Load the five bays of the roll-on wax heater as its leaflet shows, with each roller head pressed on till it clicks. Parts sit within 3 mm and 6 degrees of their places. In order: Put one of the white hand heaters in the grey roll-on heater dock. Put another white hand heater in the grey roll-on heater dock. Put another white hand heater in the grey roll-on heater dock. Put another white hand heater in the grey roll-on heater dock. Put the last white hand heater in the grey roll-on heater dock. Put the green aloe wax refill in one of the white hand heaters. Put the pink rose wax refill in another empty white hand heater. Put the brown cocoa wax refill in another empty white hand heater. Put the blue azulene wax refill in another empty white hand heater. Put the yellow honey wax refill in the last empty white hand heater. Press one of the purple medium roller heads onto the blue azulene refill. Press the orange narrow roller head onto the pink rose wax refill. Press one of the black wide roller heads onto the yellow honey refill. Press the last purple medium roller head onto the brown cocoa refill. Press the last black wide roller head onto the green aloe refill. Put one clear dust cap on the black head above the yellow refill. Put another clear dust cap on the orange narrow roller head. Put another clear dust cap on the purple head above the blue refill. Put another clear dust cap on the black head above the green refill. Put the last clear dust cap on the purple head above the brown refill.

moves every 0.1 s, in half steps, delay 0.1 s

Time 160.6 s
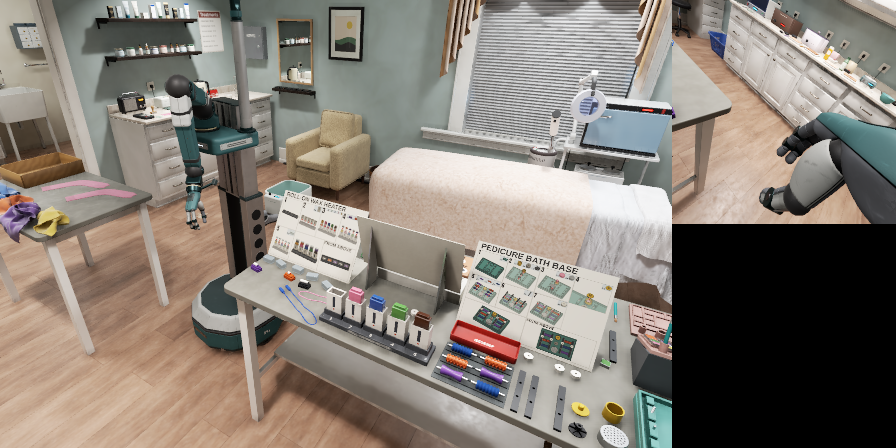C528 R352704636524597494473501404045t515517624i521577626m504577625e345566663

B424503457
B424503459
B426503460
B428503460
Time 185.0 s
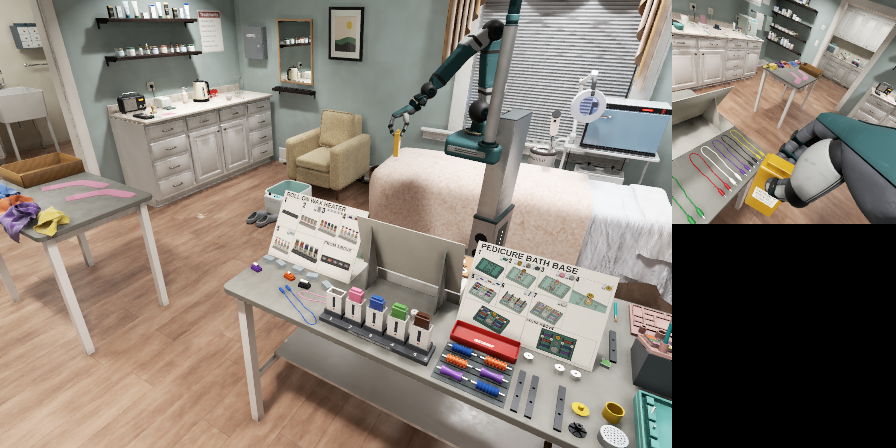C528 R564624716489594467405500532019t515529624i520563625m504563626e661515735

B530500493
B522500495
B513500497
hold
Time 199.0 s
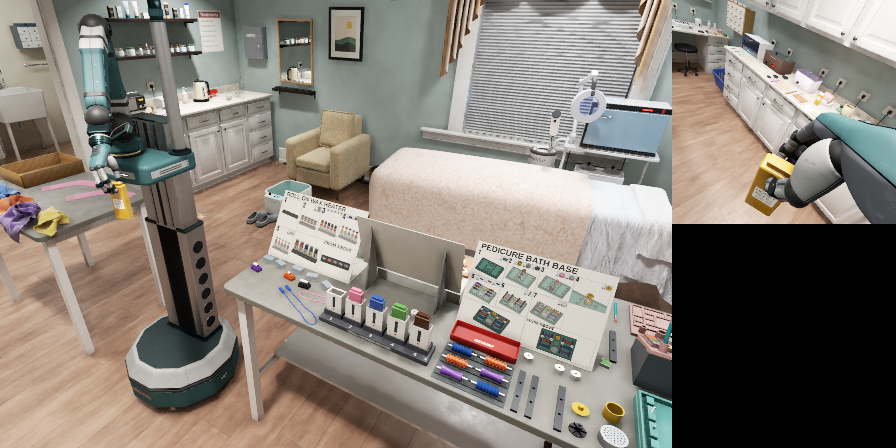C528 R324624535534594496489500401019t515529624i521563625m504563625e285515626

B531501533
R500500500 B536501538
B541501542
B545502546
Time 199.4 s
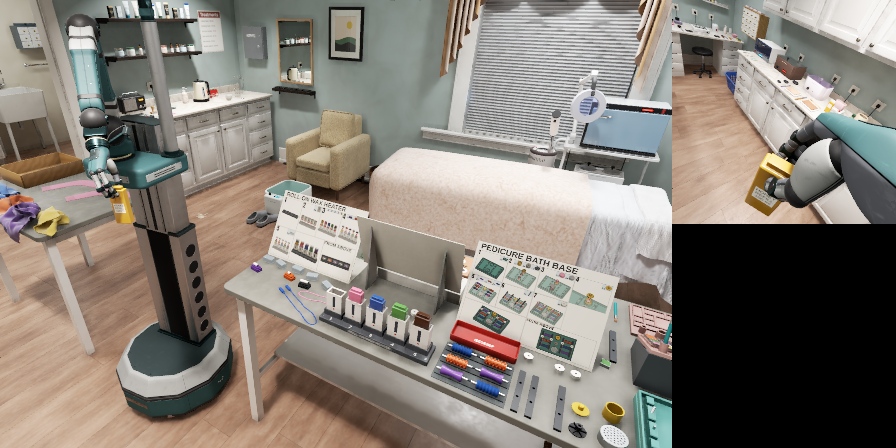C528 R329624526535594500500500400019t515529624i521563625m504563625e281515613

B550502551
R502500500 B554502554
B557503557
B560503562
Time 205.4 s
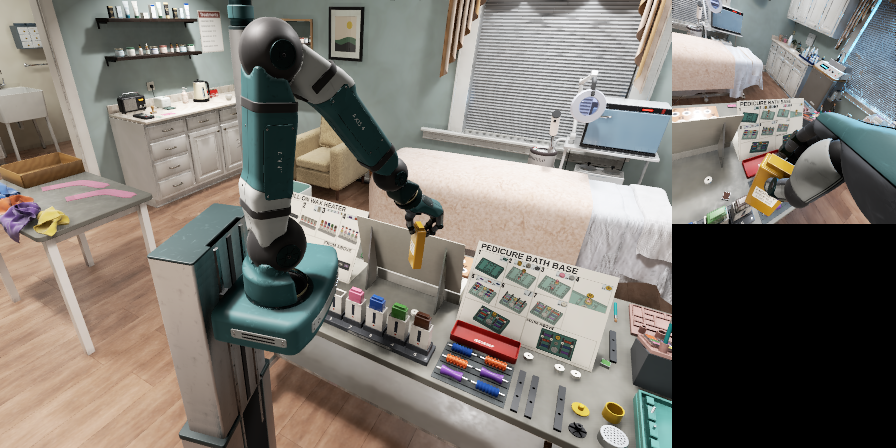C528 R555624473496594534599500512019t515529624i521562625m504563625e474515414

B531500506
B522500505
B511500503
hold
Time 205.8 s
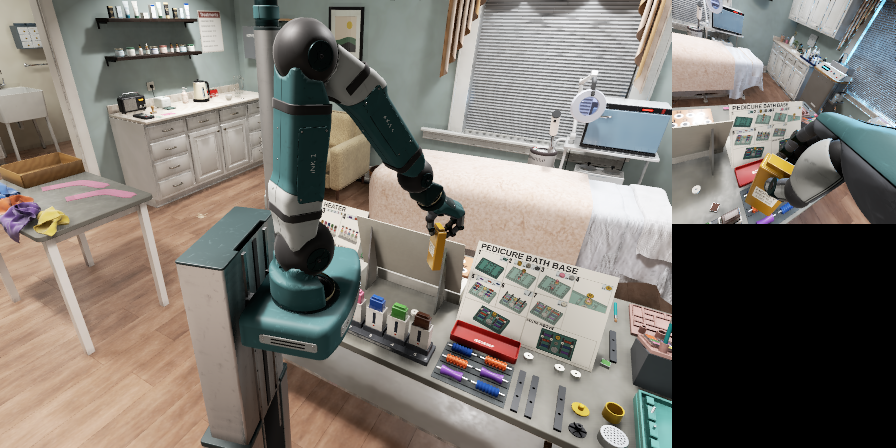C528 R564624471495594534599500514019t515529624i521562625m504563625e484515412

hold
hold
hold
hold
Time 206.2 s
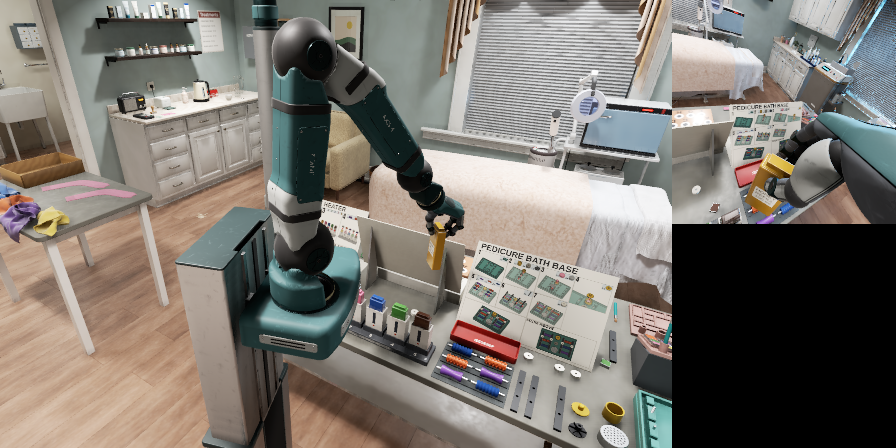C528 R563624472495594534599500514019t515529624i521562625m504563625e484515412

B505500500
B516500500
B526500500
B527500499
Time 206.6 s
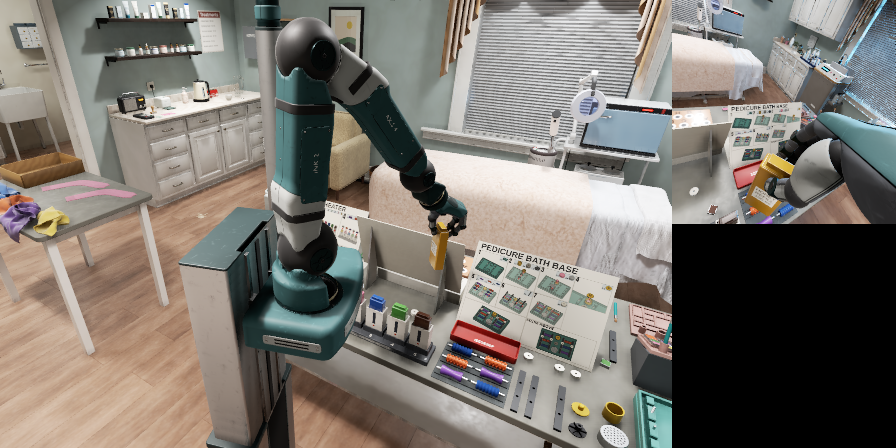C528 R568624471495594534599500514019t515529624i521562625m504563625e489515410

B516500499
hold
hold
hold
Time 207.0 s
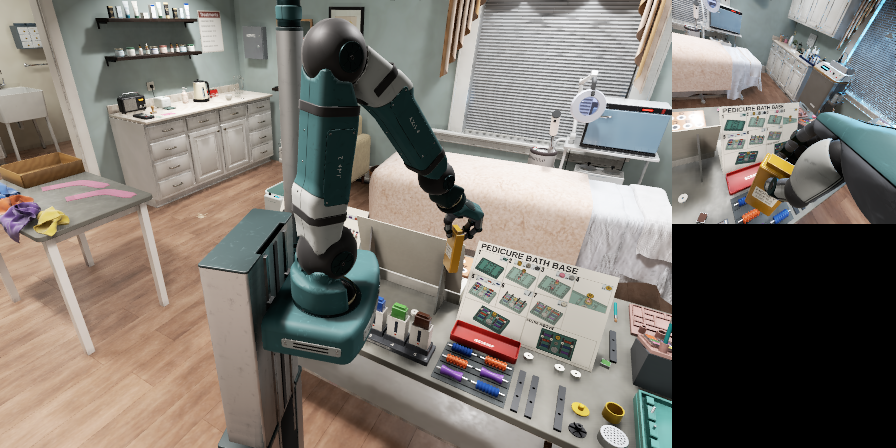C528 R572624470495594534599500514019t515529624i521562625m504563625e493515410

hold
hold
hold
hold
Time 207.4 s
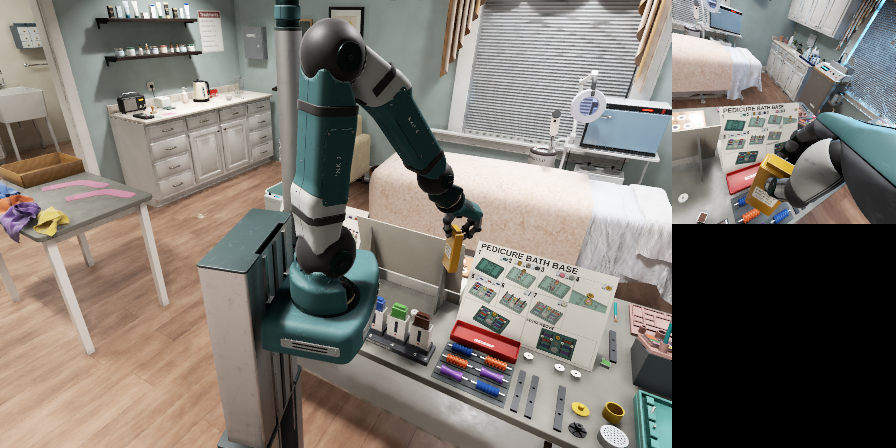C528 R573624469495594534599500514019t515529624i521562625m504563625e493515410

hold
hold
hold
R492506514500496500500
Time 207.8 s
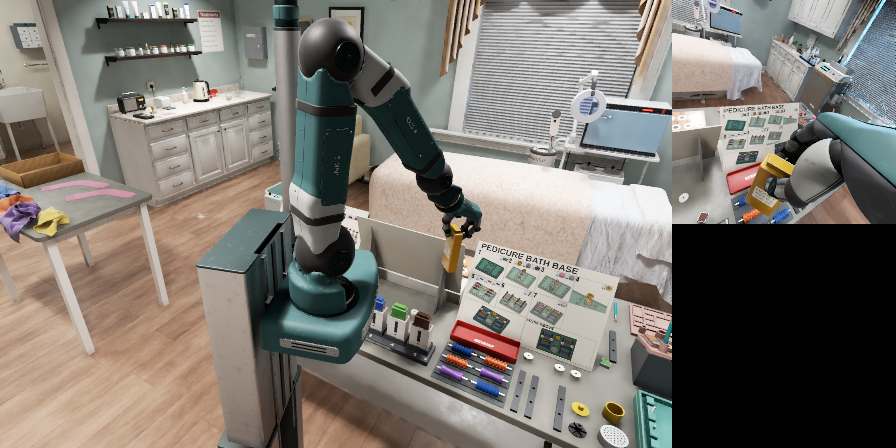C528 R573624469495594534599500514019t515529624i521562625m504563625e493515410

R483516529500490500500
R469532554500482500500
R456544573500476500500
R444550583500472500500
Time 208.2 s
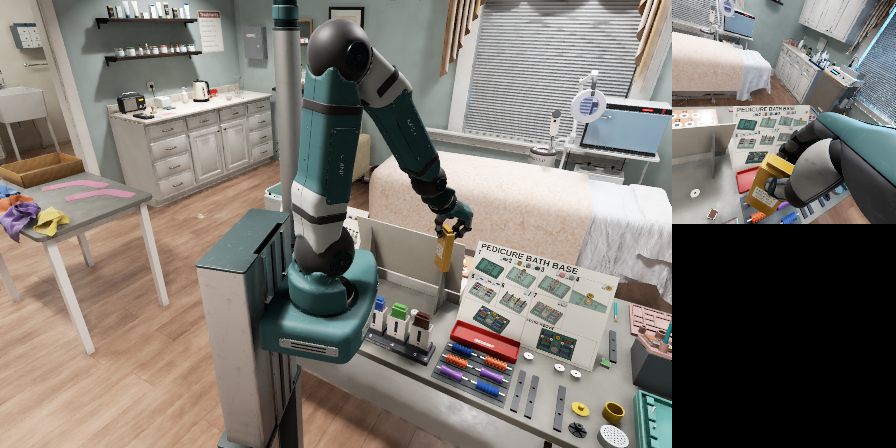C528 R567630479491594533597500525019t515529624i521562625m504563625e499516414

R436550585500472500500
R429550582502472500500
R425550581502470500500
R422550577502470500500
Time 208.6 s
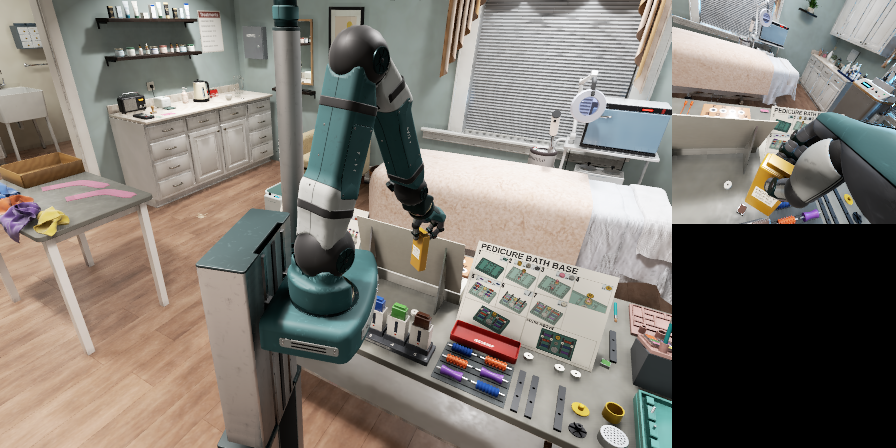C528 R554641495485594531590500544019t515529624i521562625m504563625e506518426

R418550574502472500500
R413550569502472500500
R410548565500472500500
R407548561500472500500
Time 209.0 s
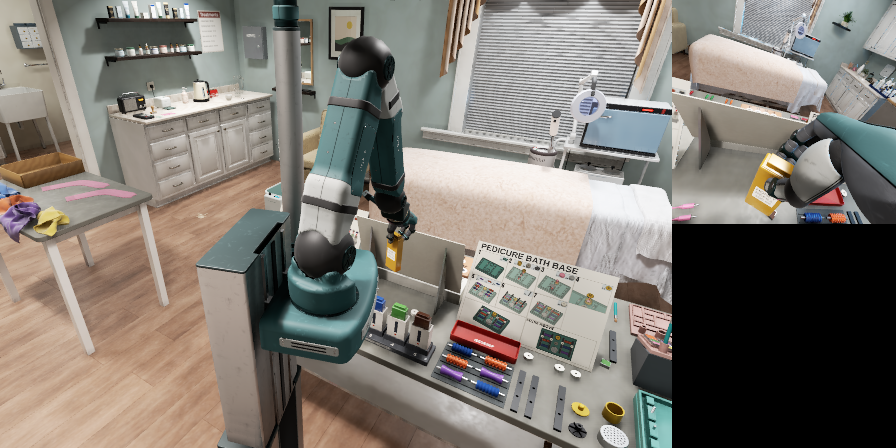C528 R537651508480594527579499561019t515529624i521562625m504563625e509523440

R405548558502472500500
R401548550502472500500
R401548546502474500500
R400552540502474502500
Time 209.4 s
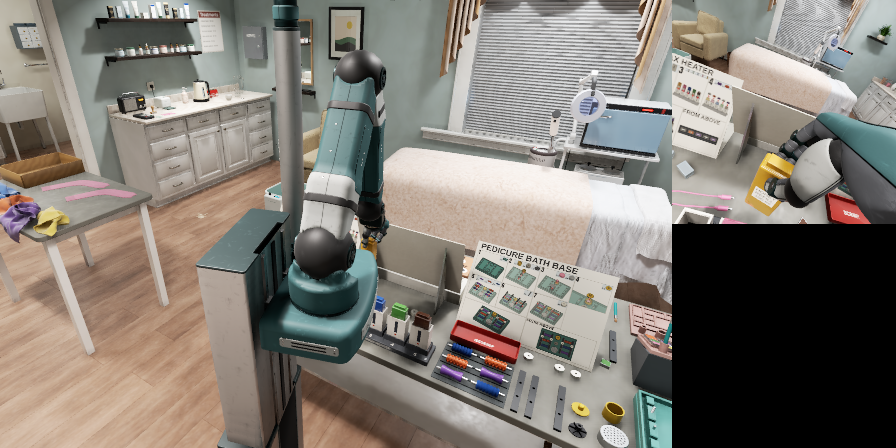C528 R518661518476594523566499575019t515529624i521562625m504563625e506530454

R401558536500474502500
R412568528500478500500
R426576519502482500500
R453566510502488500500
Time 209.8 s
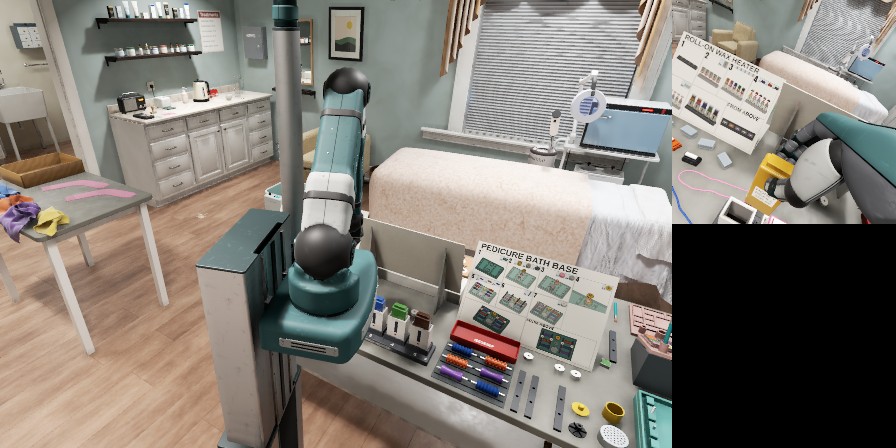C528 R501675524473594519553499585019t515529624i521562625m504563625e500541469

R476548504
R492524501
hold
R498500500
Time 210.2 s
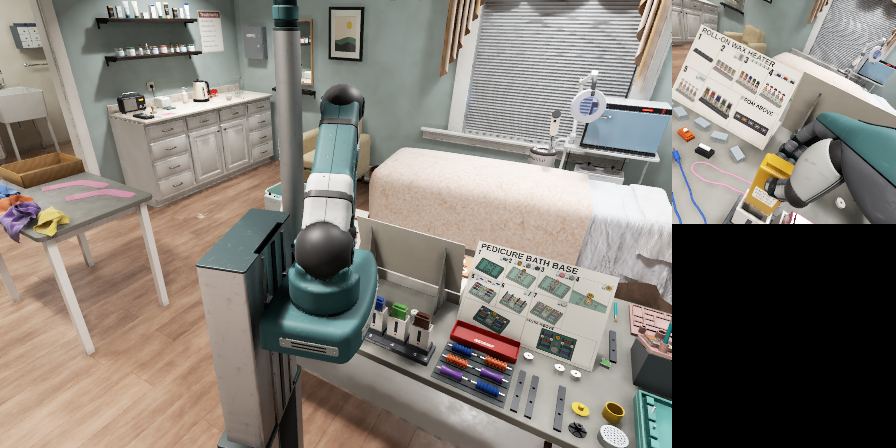C528 R498682524472594519551498586019t515529624i521562625m504563625e499547474

hold
R500500498
R499508496
R499518496498502502500
R497524496
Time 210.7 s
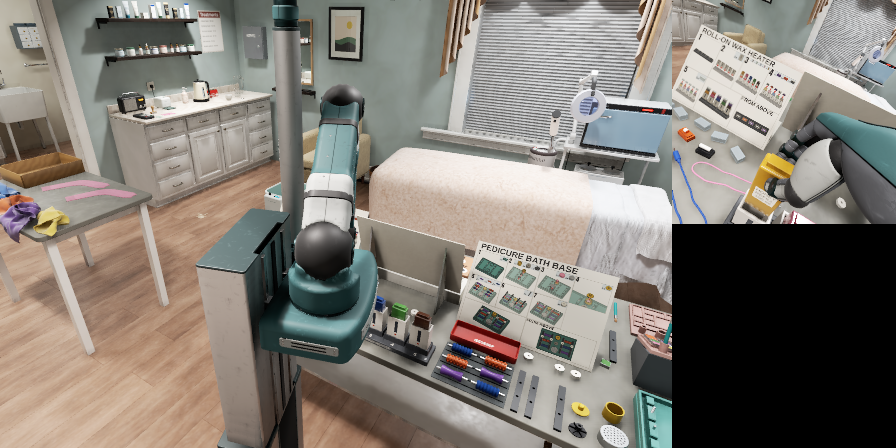C528 R498683524472594519551498586019t515529624i521562625m504563625e499549475

R500528498500500500500
R500536500
R500546500
R500552498
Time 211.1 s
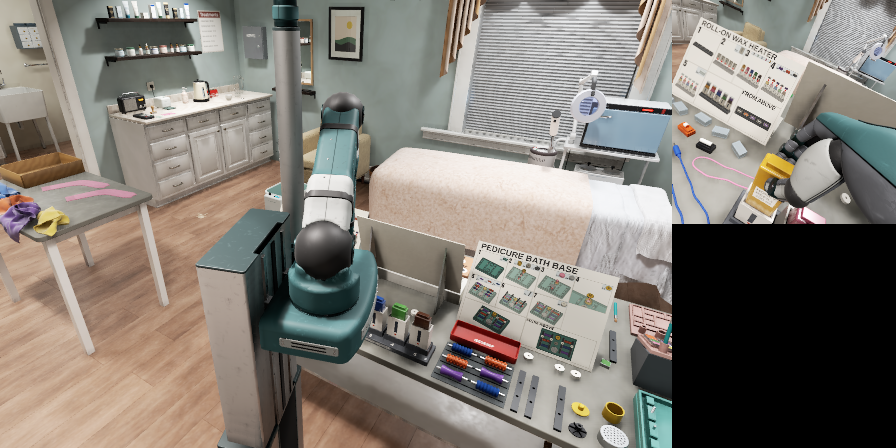C528 R498690524472594518551499586019t515529624i521562625m504563625e500556480

R500552500
R500552498
R500550498
R502540498
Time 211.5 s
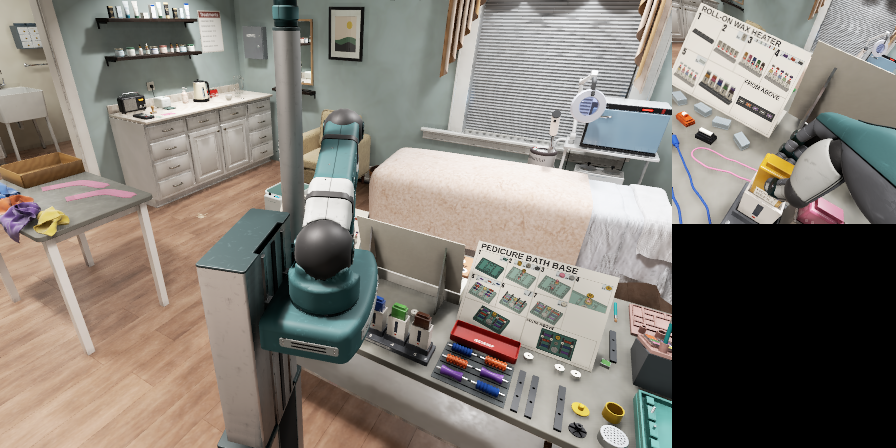C528 R497701524471594518551499586019t515529624i521562625m504563625e500566486

R502528500
R500512500
R500504498
hold
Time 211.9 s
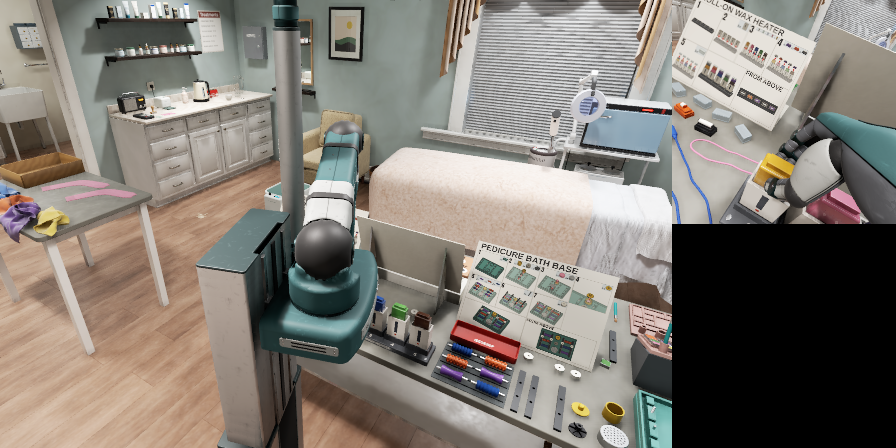C528 R497706524471594519551499586019t515529624i521562625m504563625e501570487

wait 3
R500498500
hold
R502498500
hold
hold
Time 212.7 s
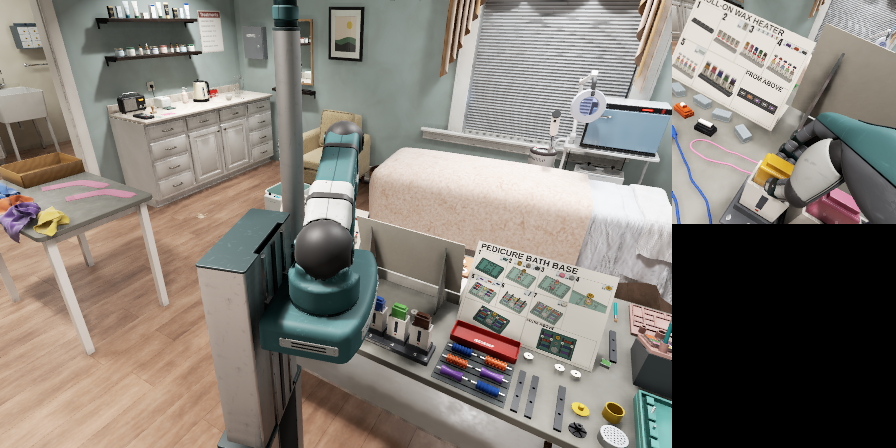C528 R498706524472594519551499586019t515529624i521562625m504563625e501570487

hold
Rt501509498i500495499m500497499
Rt501500500i500499500m500499500
Rt500498500i500502500m500502500
Rt500496500i500504500m500504500
Rt500493500i500509500m500510500
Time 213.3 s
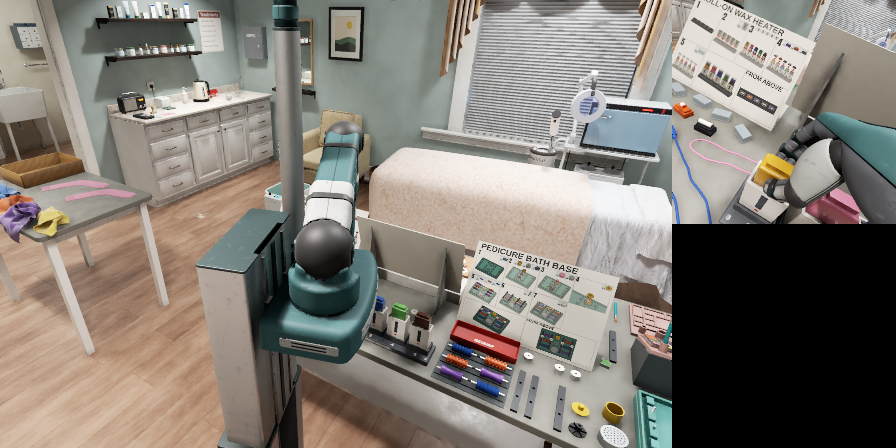C528 R498706524472594519551499586023t515526624i521564625m504564626e501570487

hold
Rt500497500m500505500
hold
hold
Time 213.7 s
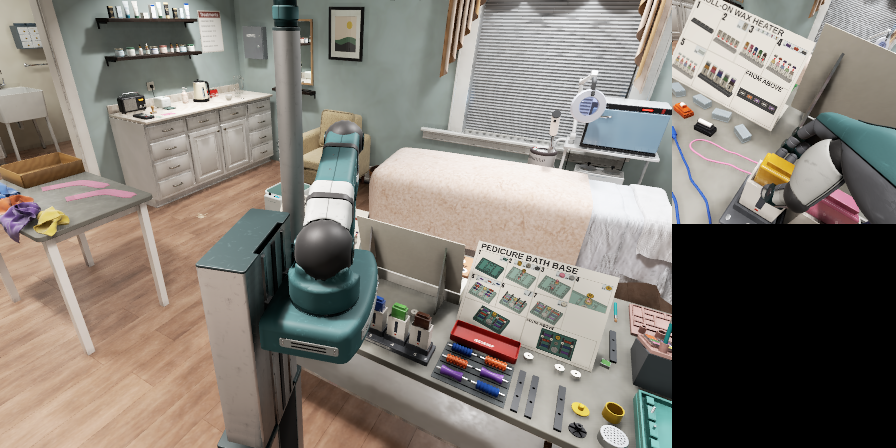C528 R498706524472594519551499586037t515521624i521572625m504573626e501570487

hold
R500484500
R500468500
R500460498
R500464498
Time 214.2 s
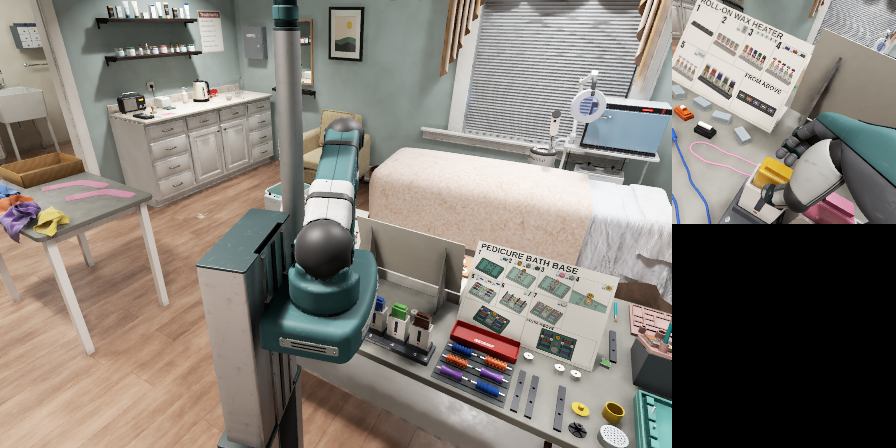C528 R498702524472594519551498586037t515521624i521573625m504573626e501565485

R500478500
R498492500
hold
hold
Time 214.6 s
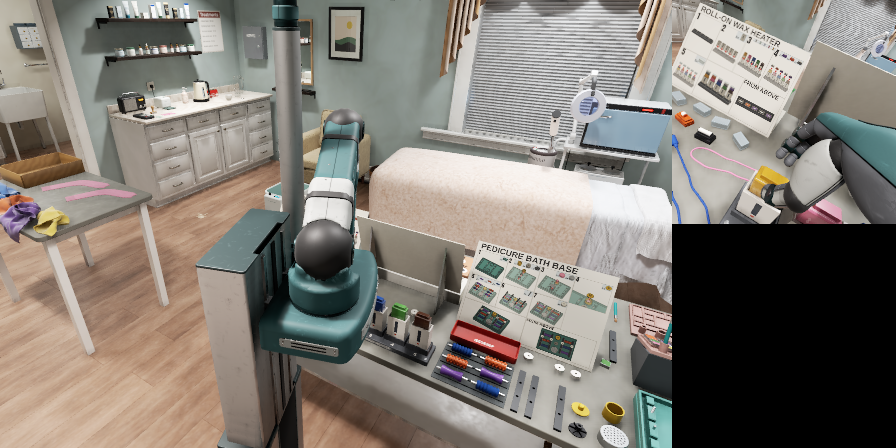C528 R498698524472594519551499586037t515521624i521573625m504573626e500562484

hold
Rt500496501i500505501m500496498
Rt500486502i498516502m500482487
Rt500476501i496525501m501473469
Rt500474498i495523498m502477460
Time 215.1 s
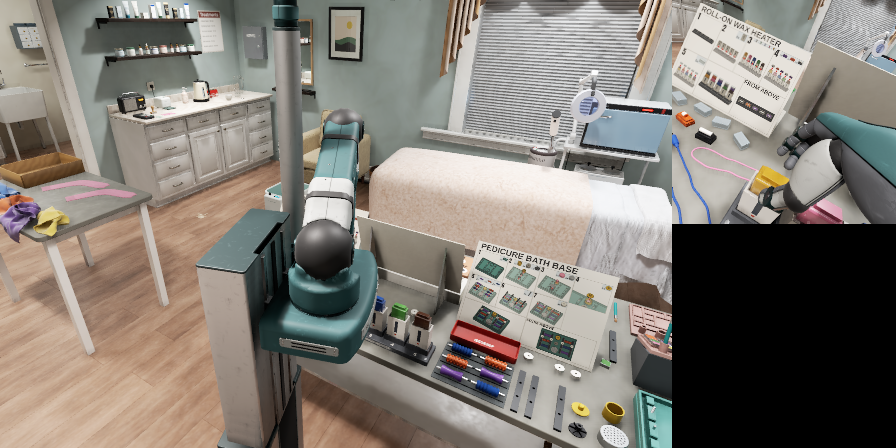C528 R498698524472594519551499586049t515508626i519589628m504554611e500562484

Rt500480497i496517496m502489467
Ri498508497
Rm500498493
Rm500500495
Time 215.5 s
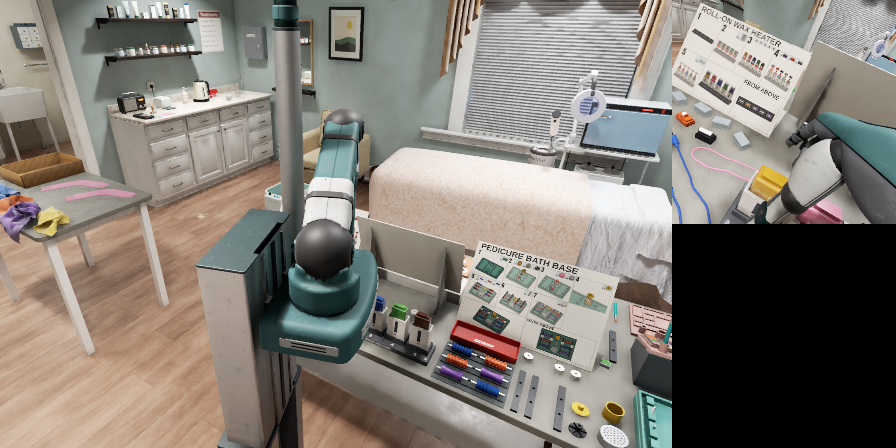C528 R498698524472594519551499586071t515488623i516605624m506543578e500562484

hold
R502496502t500508502i499486502
R504488509498498498500t500511501i499482502
R507482525497494494500t500515501i500484501
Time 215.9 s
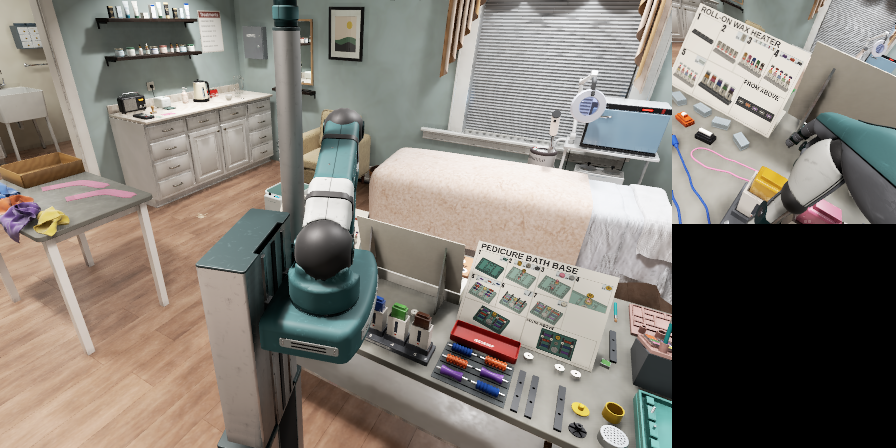C528 R498697524472594518551499586059t515494625i515593625m506543574e500561483

R512478553494488491500t500511500i500489500
R518478578493484485500t500511500i500489500
R523486591491480483500t500511500i500495500
R523502593491480483500t500511500i500495500
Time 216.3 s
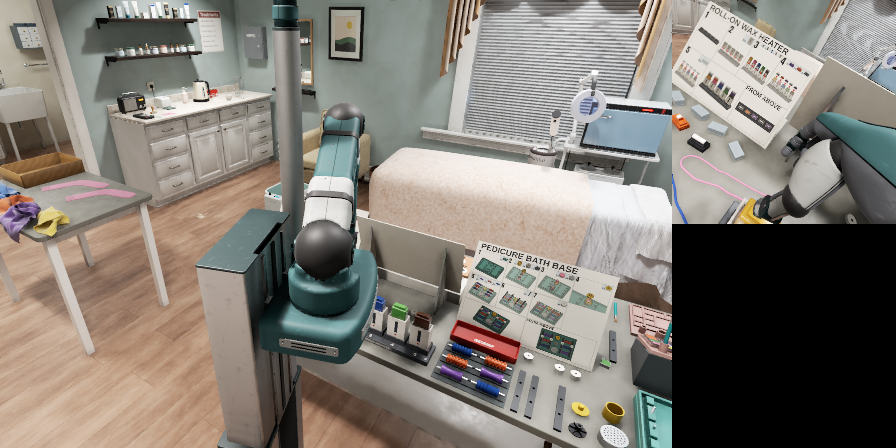C528 R501694538479597511541499591038t515509625i515580626m506543574e501559482

R520532580491482485500t500502500i500496500
R517562560494486489500i500499500
R512584534497492494500t500498500i500499500
R507594515499496496500t500507499i501492499m500500499
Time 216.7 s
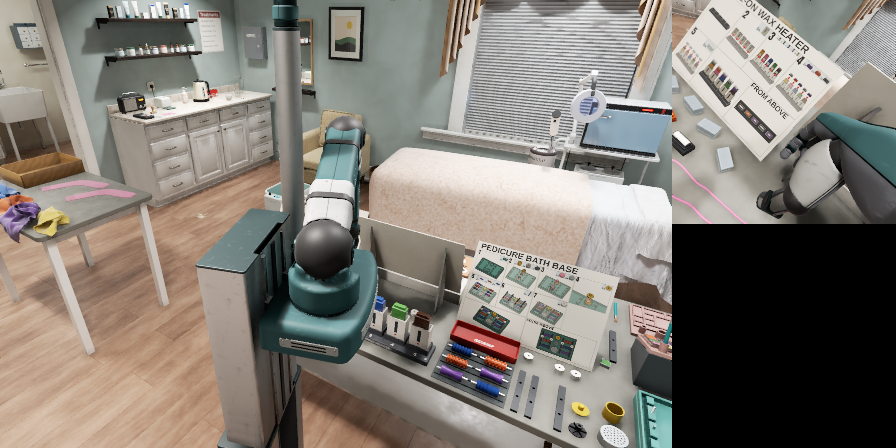C528 R505705551486599503532501595034t515512625i515578626m506543574e502571488

R503594504t500504500i500499500m500501500
R500586500502500500500t500503500m500500501
R500564498m500500501
R500538498i500502500
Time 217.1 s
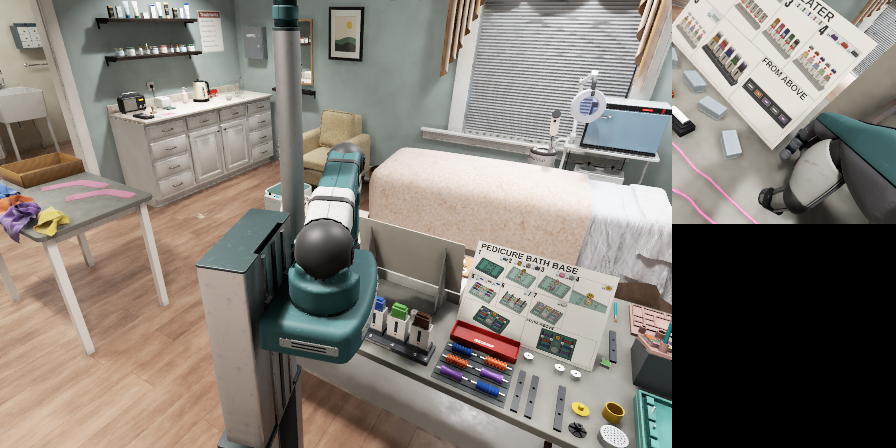C528 R505722552487599503531501595029t515516625i515576626m506543575e502587492

R502516498
hold
hold
hold
B499500500
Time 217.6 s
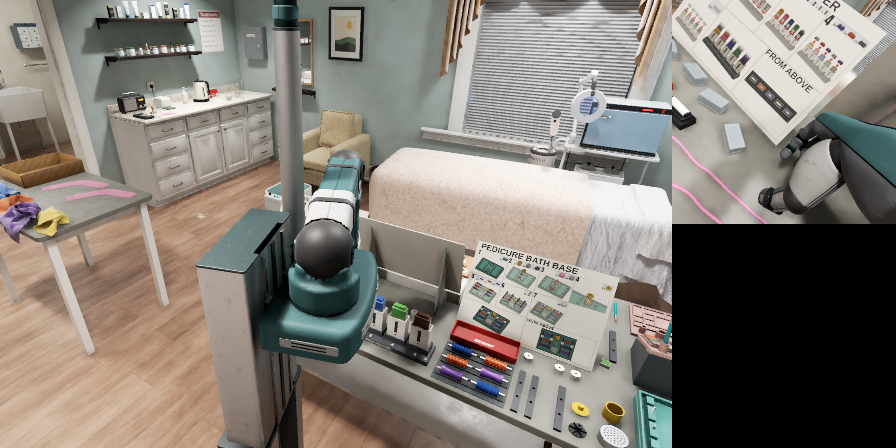C528 R505724552487599504531500595029t515516625i515577625m506543575e503589492

B495500498
B489500496
B482500493
B474500490
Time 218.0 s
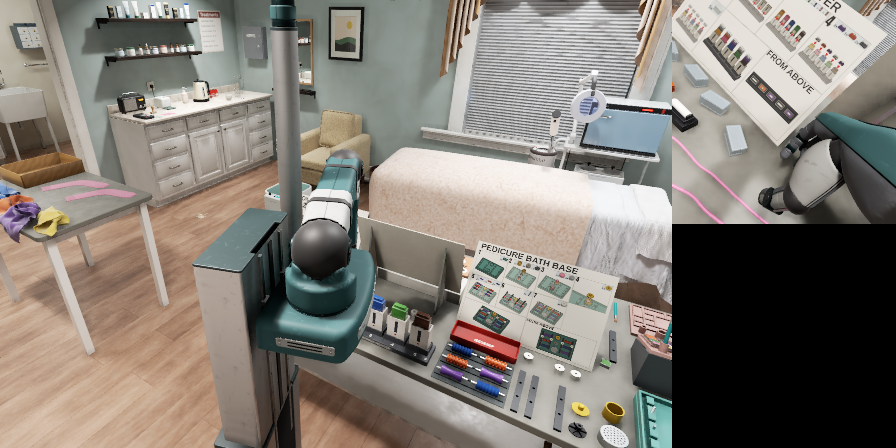C528 R503724552487599504532500595029t515516625i515577625m506543575e499589493

B467500487
B460501485
R498500500 B455501482
B448501481
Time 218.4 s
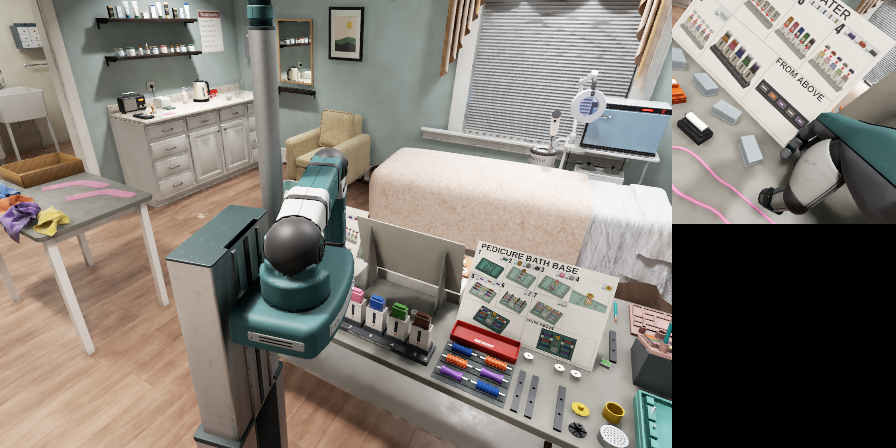C528 R494724555487599505536500593029t515516625i515577625m506543575e488589495

B443501480
B438501477
R500500500 B435502475
B431502474
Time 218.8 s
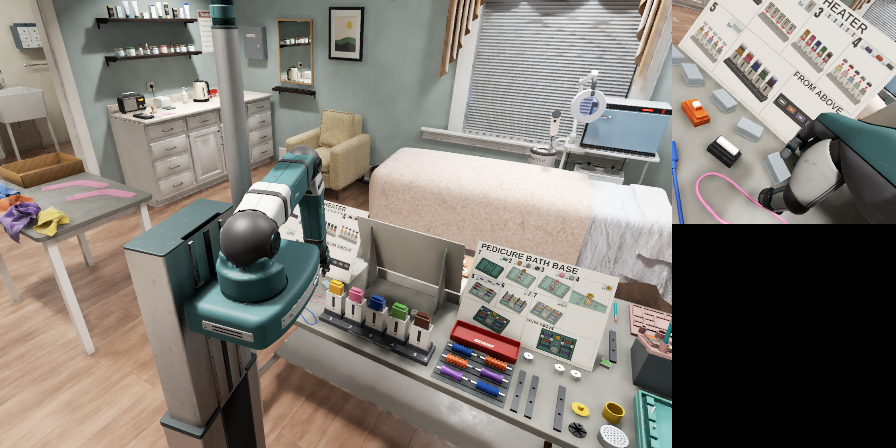C528 R479724560487599506542500591029t515516625i515577625m506543575e469590501

B428502474
B426502474
B425502472
B424502472
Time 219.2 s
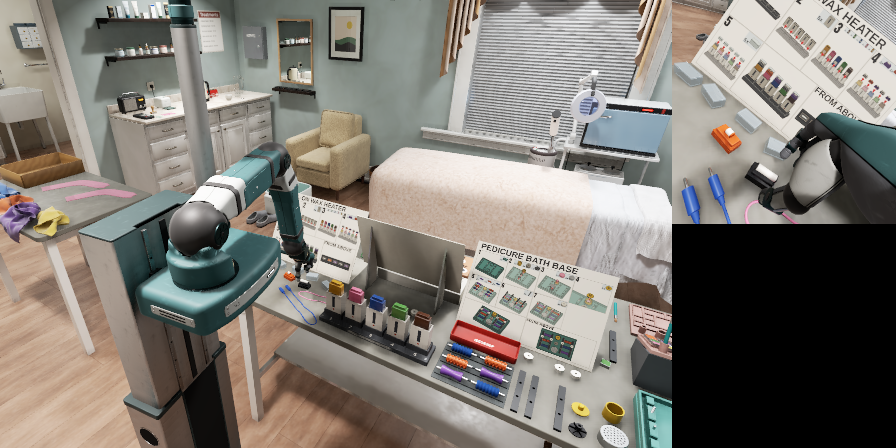C528 R461724567488599506549500587029t515516625i515577625m506543575e447590509

B425502472
B424502472
B426502473
B429502473
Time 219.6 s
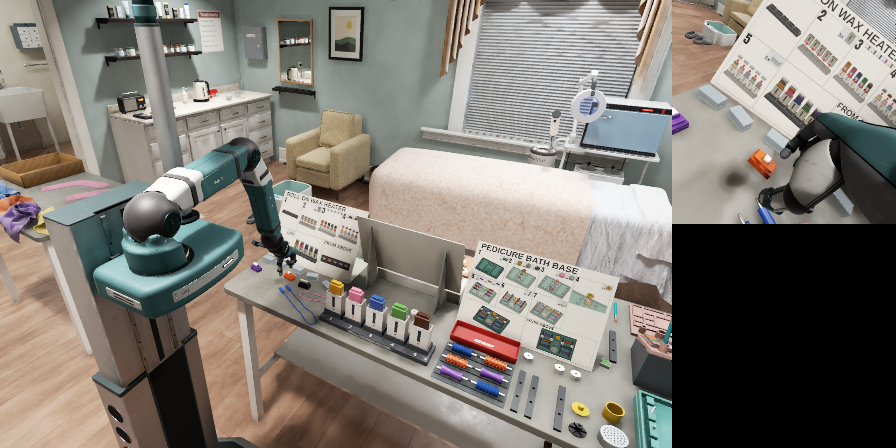C528 R444724576489599507556500583029t515516625i515577625m506543575e425590520

B432502474
B435502476
B439501479
B444501480
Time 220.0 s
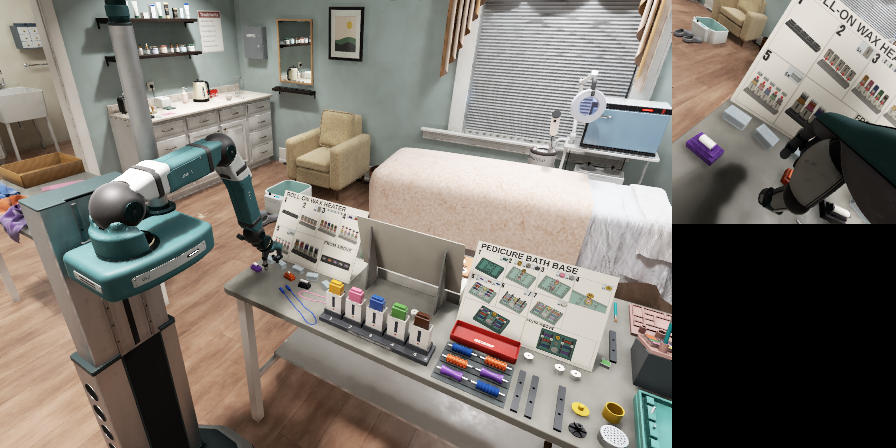C528 R429724585489599508562500578029t515516625i515577625m506543575e406590530

B450501481
B456501483
R500500498 B462501487
B468501489
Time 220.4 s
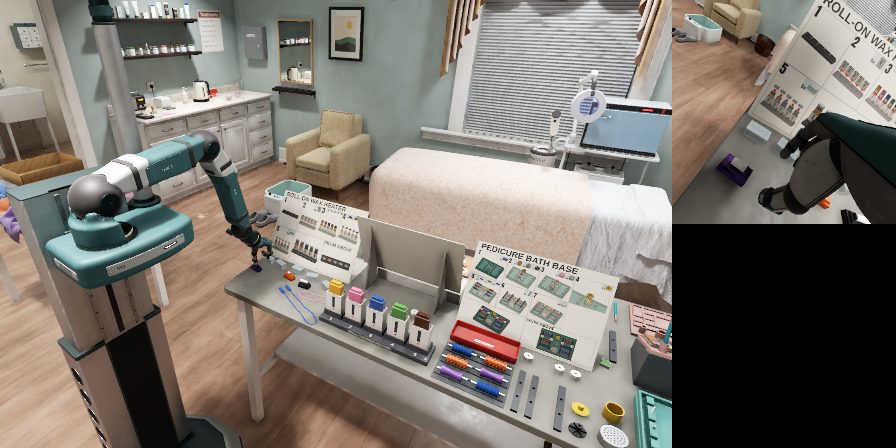C528 R420724592489599509566500575029t515516625i515577625m506543575e394590538

B475501491
B483500494
B490500497
hold
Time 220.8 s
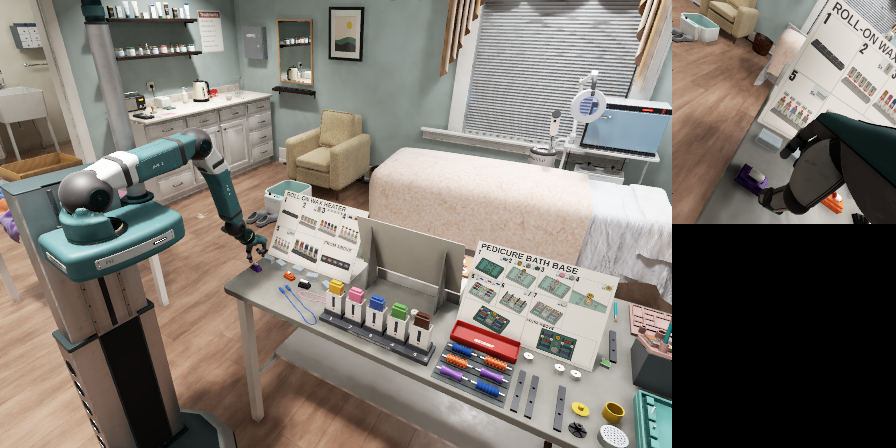C528 R415724596490599509567500574029t515516625i515577625m506543575e388590542

hold
hold
hold
hold
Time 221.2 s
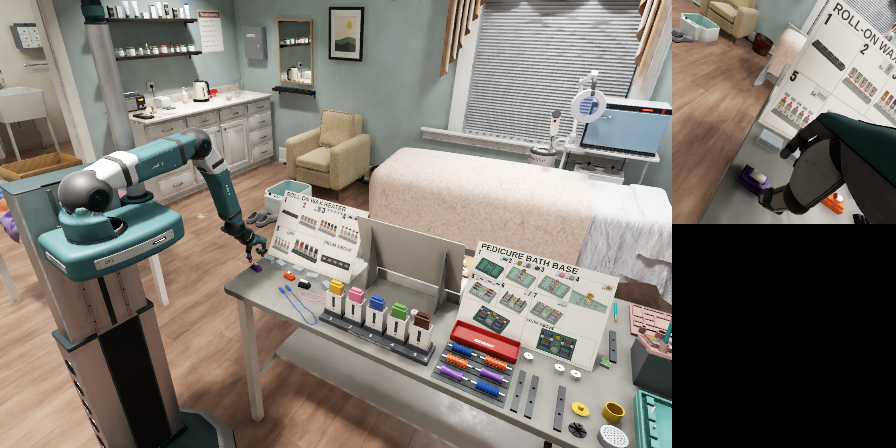C528 R415724596490599509567500574029t515516625i515577625m506543575e388590542

hold
R498510500t500502500i500499500 B500500500
R496520503t500508499i500492499m500500498
R493532505500498500500t500504500i500496500m500500499
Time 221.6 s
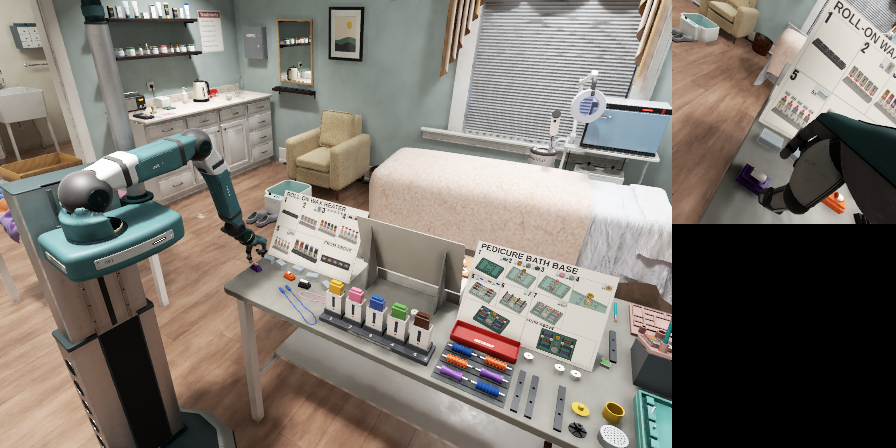C528 R415726596489599509567501574026t515518624i515575625m506543574e388592542

R493536507t500509499i501492499m500500499
R493540505500498500500t499500500i500499500m500500501
R492538503t500503500i500496500
R494534503502498500500t500502501
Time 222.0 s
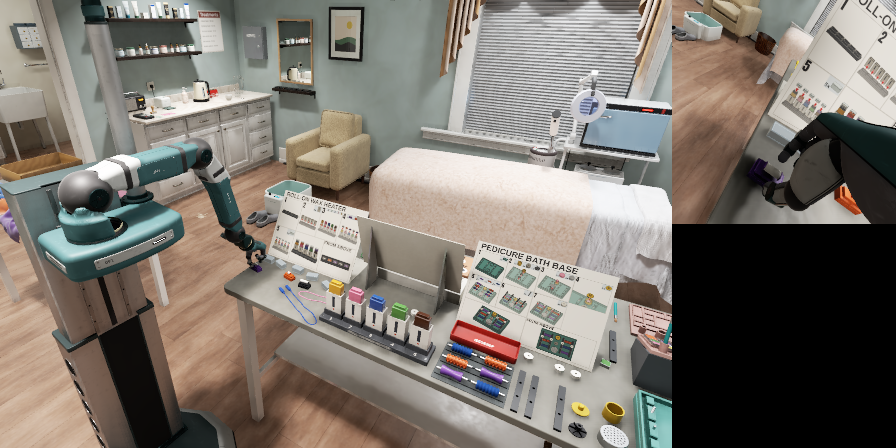C528 R413734597489599509566501575019t515523624i516570625m506543574e388599543

R494526503t500503500i500497500
R496514503t500503500i500498500
Rt501510498i501490498m500500498
Rt500503500i500498500m500501500
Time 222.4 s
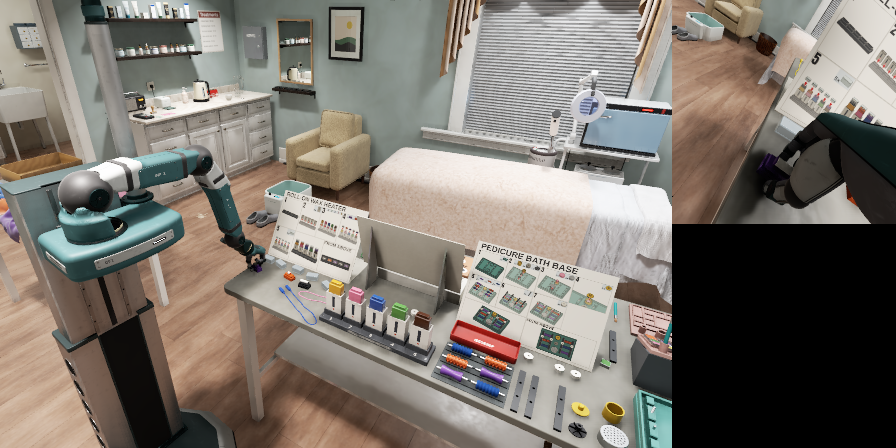C528 R413738598489599509566500575011t515528624i516566625m506543574e387603544

R500500498t501508498i501493498m500500498
Rt501517495i502485495m500500497
Rt502524492i503478492
Rm500500497
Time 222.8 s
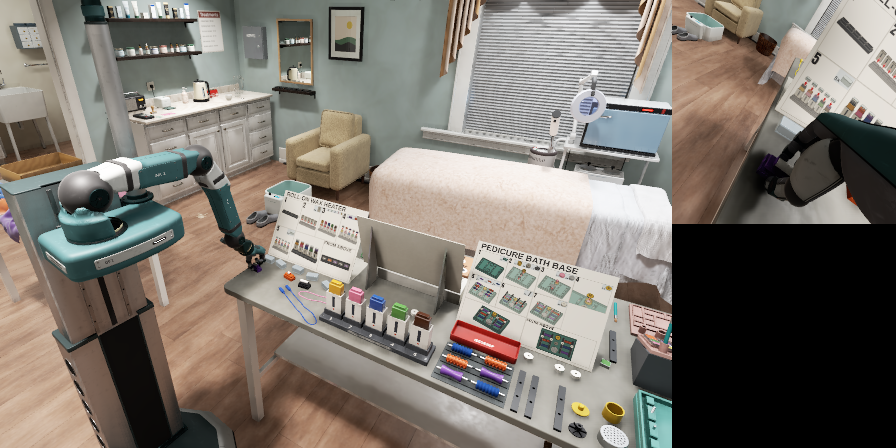C528 R413738598489599509566500575008t515531624i516564624m506544571e387603544

Rt502523492i503477492m500500497
Rm500500497
Rm500500497
R500498498t502523491m500500497
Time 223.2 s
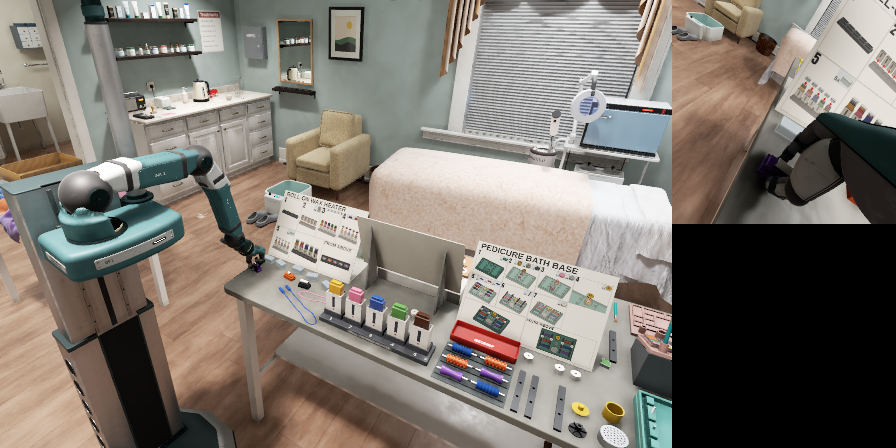C528 R413738598489599509566500575008t515531624i515563625m507544567e387603544

R499488496
R499472492500500500500m500500497
R496446480
R492426467500502500500
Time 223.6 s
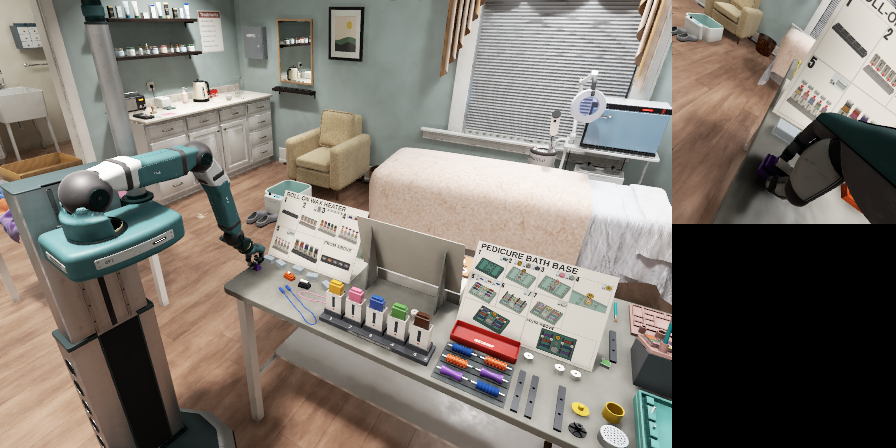C528 R412732595490599509566500575008t515531624i515564625m507544564e387597543

R491412461i504477491m500501499
R491408459498502500500
R491406459498502500500
R488408457498502500500
